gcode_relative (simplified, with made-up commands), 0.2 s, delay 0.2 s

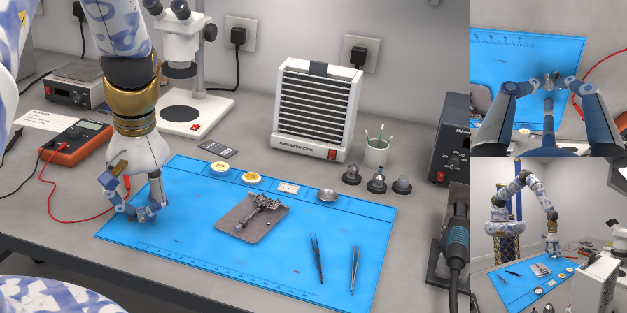R 407 403 19, 7 4 -100, -13 99 3, 32, tips 0 -15 146, 15 14 147, -32 19 147. Camera 75 -272 543, 52 69 -50, 81 -58 5

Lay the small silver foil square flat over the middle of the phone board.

G91 G1 X-0.2 Y0.4 Z-0.2 A0.0 B0.0 C0.0 S33.5
M100 (thumb) 0.0 -1.1 0.1
